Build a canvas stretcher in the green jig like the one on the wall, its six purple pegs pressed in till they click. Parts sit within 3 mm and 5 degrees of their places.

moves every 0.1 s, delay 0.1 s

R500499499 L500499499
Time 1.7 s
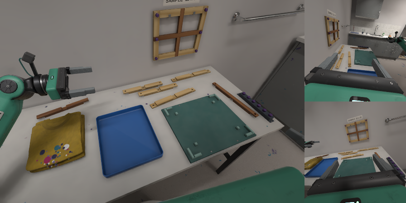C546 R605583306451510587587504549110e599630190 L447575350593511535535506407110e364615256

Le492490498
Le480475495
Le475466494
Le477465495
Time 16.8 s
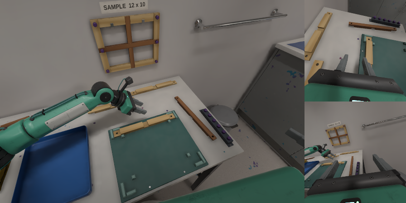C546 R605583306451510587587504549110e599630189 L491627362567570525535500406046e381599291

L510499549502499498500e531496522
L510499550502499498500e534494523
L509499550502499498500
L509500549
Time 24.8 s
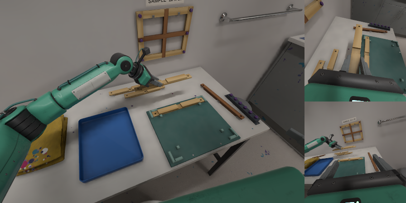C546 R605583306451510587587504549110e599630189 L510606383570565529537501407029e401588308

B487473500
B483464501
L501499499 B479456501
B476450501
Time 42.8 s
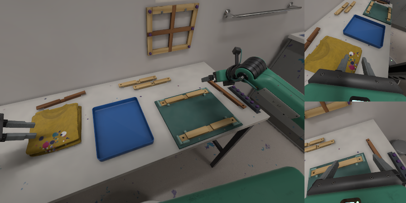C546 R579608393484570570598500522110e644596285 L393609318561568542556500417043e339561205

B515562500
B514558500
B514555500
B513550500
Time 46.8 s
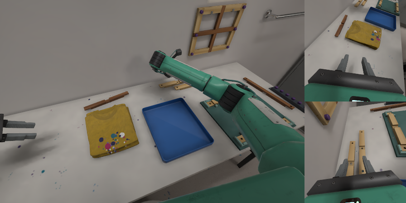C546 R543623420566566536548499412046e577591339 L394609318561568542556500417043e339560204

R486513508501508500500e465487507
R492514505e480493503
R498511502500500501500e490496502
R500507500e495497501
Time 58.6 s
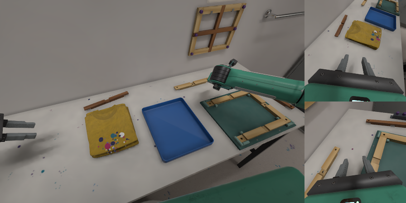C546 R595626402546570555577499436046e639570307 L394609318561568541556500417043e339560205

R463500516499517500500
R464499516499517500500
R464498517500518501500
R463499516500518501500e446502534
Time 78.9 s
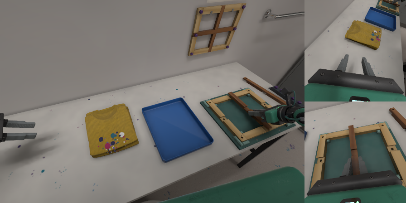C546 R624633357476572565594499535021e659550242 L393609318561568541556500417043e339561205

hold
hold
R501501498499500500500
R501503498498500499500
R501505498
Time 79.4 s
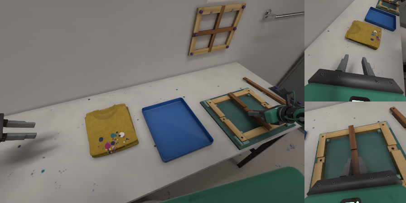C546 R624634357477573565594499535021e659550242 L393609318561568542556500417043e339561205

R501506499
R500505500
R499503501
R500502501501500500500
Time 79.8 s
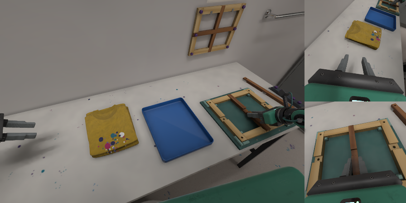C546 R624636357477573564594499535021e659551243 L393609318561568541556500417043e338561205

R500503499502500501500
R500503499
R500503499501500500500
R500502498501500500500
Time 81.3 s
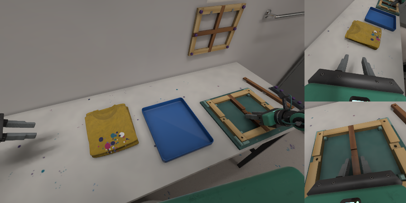C546 R624638357477571566594499535035e659551244 L393609318561568541556500417043e339561205

R505472505500500500503
R514471517501499500500e500505499
R523477529501498501500
R529486537502497501500
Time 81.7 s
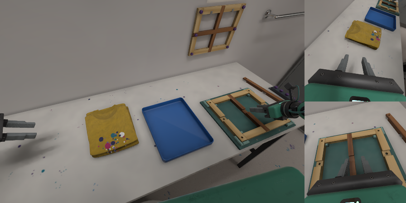C546 R629628362476571566594499535038e660551242 L393609318561568542556500417043e339561206

R532495541502497501500
R533499541502497501500
R532499541502497501500
R533499541502498501500
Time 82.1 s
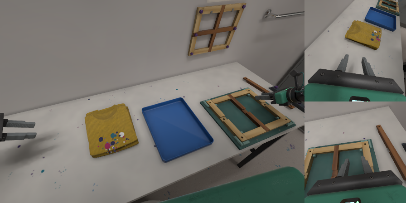C546 R643626380471569566592500540038e659556253 L393609318561568541556500417043e338561205

R533499541502498500500
R533499541502498500500
R532500540502498500500
R530502537502498500500
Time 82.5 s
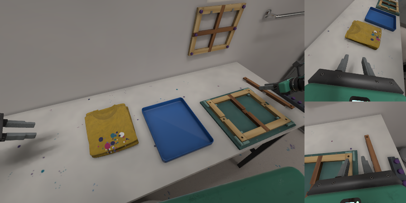C546 R657626398468567567590500543038e656560272 L393609318561568542556500417043e338561205

R526504532502498500500e480507550
R518509522
R510511513
R505512503500501500500
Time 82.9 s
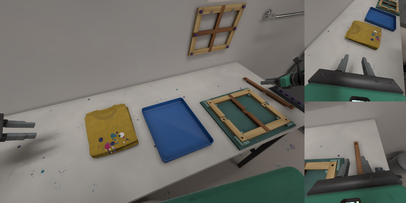C546 R667629410466566567589499546038e649563292 L393609318561568541556500417043e338561205

R502508500
hold
R499500499
hold
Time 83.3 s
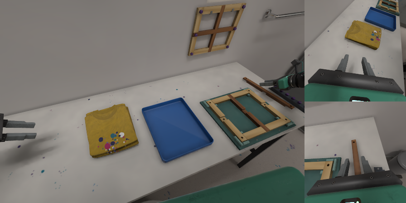C546 R668632411466565568589499545038e646565296 L393609318561568542556500417043e338560205

hold
R500506499
R500513499500500499500
R500515499
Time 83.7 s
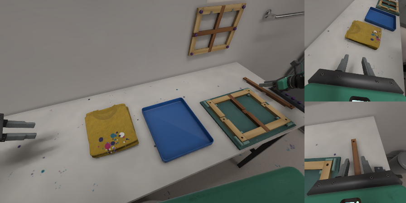C546 R668634411467566568589499545038e646566296 L393609318561568542556500417043e339561205

R501513498
R500510498
R499507499
hold
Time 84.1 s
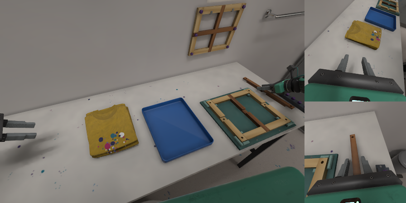C546 R668640411467566568589499545038e645569298 L393609318561568541556500417043e338561205

R500500499
hold
R499498499500500500462
R499498499
hold
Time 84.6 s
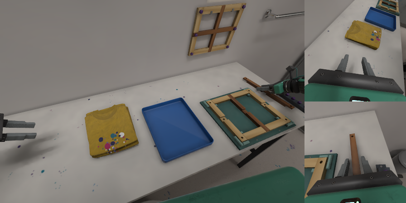C546 R668641411467566567589499545036e644570298 L393609318561568541556500417043e338561205

hold
hold
hold
R500486499
R499473498500502500500
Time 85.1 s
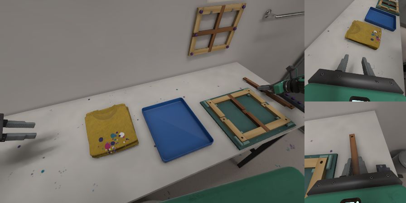C546 R668640411467566567589499545021e644570298 L393609318561568541556500417043e338561205

R497468495500508500500
R494470492500514500500
R492477488500517500500
R489485486500518500500
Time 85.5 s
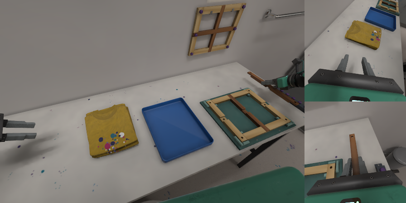C546 R667628409478566572595499531021e651562288 L393609318561568542556500417043e338561205

R488492486500517500500
R488496486500516500500
R489497486499515500500
R490498486499515500500
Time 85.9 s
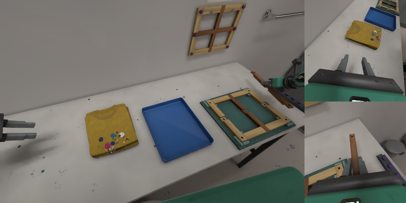C546 R662625403496566575600499507021e656560275 L393609318561568541556500417043e338561205

R490499486500516500500
R489499484500517500500
R487498483500519500500
R487498482501520500500
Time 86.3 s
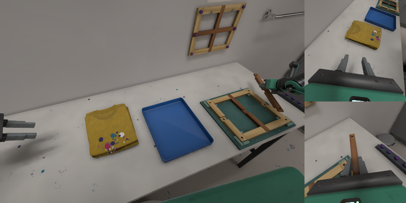C546 R656625397513566574598499483021e657560269 L393609318561568541556500417043e338561205

R487498482501519500500
R486498481501519500500
R486498481501520500500
R485498481500520500500
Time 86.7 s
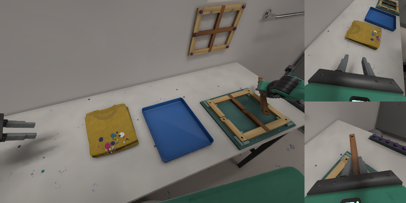C546 R650625389534565567589500455021e657560267 L393609318561568541556500417043e338561205

R485499480500519500500
R486499480500519500500
R486499480500519500500
R485499480500519500500
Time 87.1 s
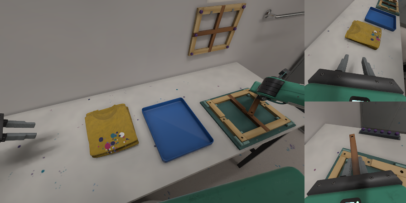C546 R644625381552565555573500431021e657560272 L393609318561568541556500417043e339561205

R484500479500519500500
R484501479500519500500e492496524 Le500502501
R484502479499519500500
R484506480500516500500
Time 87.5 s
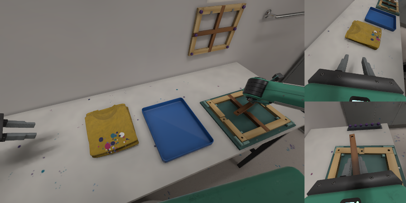C546 R637625372566565538550500413021e654559280 L393609318561568541556500417043e339561205

R485514481500513500500
R490515487500508500500
R495512494
R499507498
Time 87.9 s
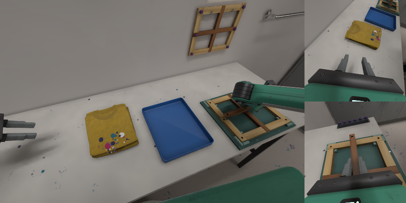C546 R631631366571565527535500406021e651559288 L394609318561568541556500417043e339561205

R500502499
R500500499
hold
hold
R500504500499501502500
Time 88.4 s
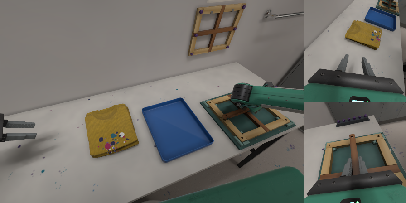C546 R631632366571565527535500406021e651559289 L393609318561568542556500417043e339561205

R500509500498501504500
R500509500498500503500
R500507499
R500505499
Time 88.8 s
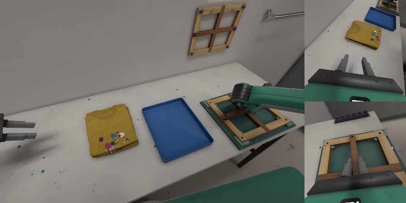C546 R631636366569568525535499406021e650559289 L393609318561568542556500417043e339561205

R501503499
R501501500
R502501500
R501501500
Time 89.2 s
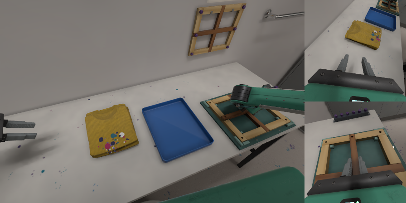C546 R631637366569568525535499406021e650560290 L393609318561568542556500417043e339561205

R500501499501500499500
R499502499501500498500
R499502499
R499502499
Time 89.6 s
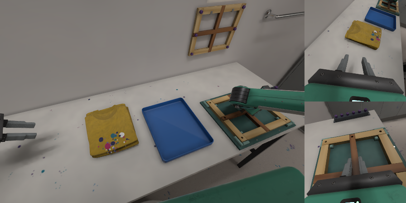C546 R631638366570566526535499406021e650560291 L393609318561568542556500417043e339561205

R499501498500500500500
hold
R500501499
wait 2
R500500499500500501514
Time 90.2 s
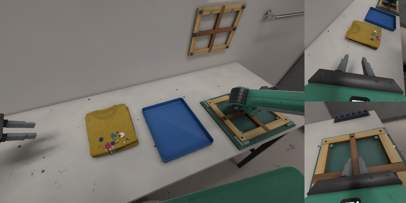C546 R631639366571566526535500406021e649560292 L394609318561568542556500417043e339561205

R500499499
hold
hold
hold
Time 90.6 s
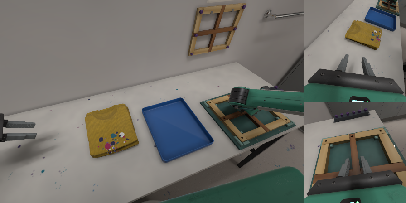C546 R631639366570566526535500406035e649560291 L393609318561568542556500417043e339561205

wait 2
R502486500
R505474502500500500491
R514471509499498500500
R525474518499496500500
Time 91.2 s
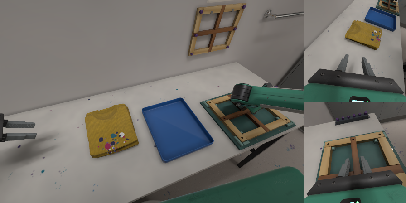C546 R632633366570566526535500406029e651559289 L393609318561568542556500417043e339561205

R534483524500495501500
R538493527500494501500
R540498529500493501500
R540499529500493501500
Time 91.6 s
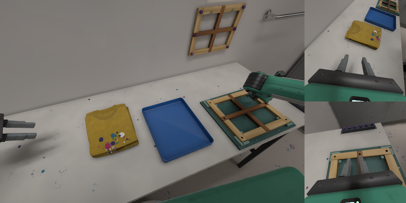C546 R645626376567567530541499409026e653559284 L393609318561568542556500417043e339561205

R540499528500493501500
R540498528500493501500e497496506 Le500502501
R540498529500493501500
R539498529500493501500
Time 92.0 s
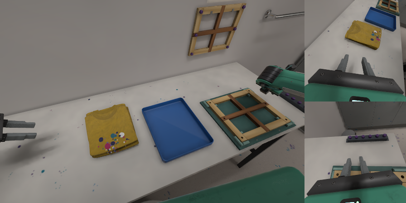C546 R663626389563569536550499414026e652558284 L393609318561568542556500417043e339561205

R539500528499493501500
R539499528500494501500
R535501526500495501500
R529504522500496501500
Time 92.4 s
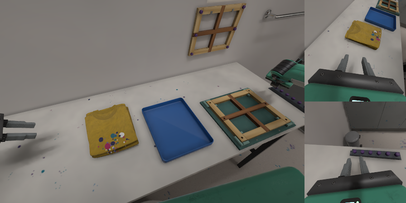C546 R681625402558570541559499419026e650558290 L393609318561568542556500417043e339561205

R519507515500497500500
R511510508
R504510503
R501507499
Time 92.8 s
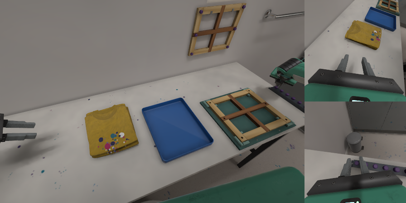C546 R691628409556571543562499422026e646559298 L393609318561568542556500417043e339561205

R499503499
R499500499
hold
hold
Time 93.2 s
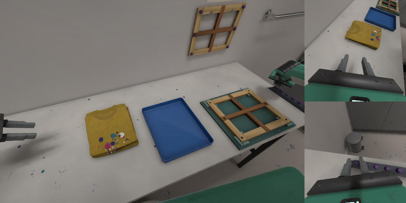C546 R691631409556571543562499422026e645560299 L393609318561568542556500417043e339561205

R500505499501500500500
R500512499
R500512499
R500508499
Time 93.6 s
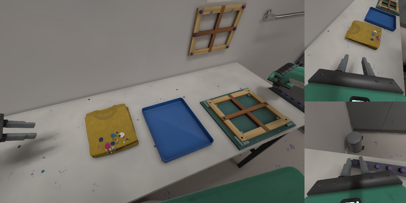C546 R691634409556570544562500422026e645561299 L393609318561568542556500417043e339561205

R500503498
hold
hold
R499499499500500500474
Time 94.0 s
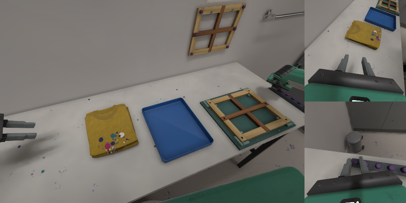C546 R691636409556570544562500422026e644562300 L393609318561568542556500417043e339561205

hold
hold
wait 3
R500489499
R499478499500499500500
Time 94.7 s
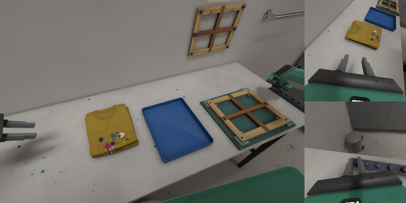C546 R691636409556570544562500422014e644562300 L393609318561568542556500417043e339561205

R494469499500497500500
R485466499500494500500
R469475498500488500500
R452487498501483500500
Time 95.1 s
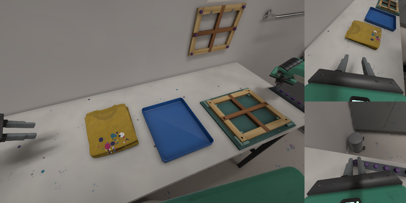C546 R688625409554570546566499425014e647559295 L393609318561568542556500417043e339561205

R443495498501481500500
R442498497500481500500
R442499495500481500500
R442500492500480501500
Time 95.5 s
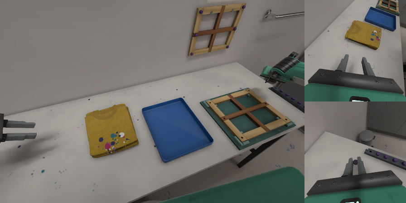C546 R665622408540570559583499445014e652559286 L393609318561568541556500417043e339561205

R442500489500480501500
R442499486500481500500
R442500483500480500500
R444500481500480501500
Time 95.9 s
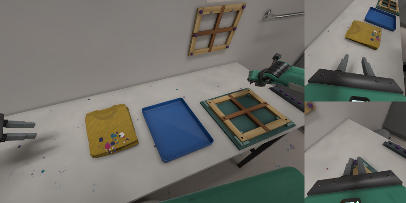C546 R640621404521570568596499471014e654559281 L393609318561568541556500417043e339561205

R446500478500481501500
R447500476500481500500
R447500475499480500500
R446500475499481500500
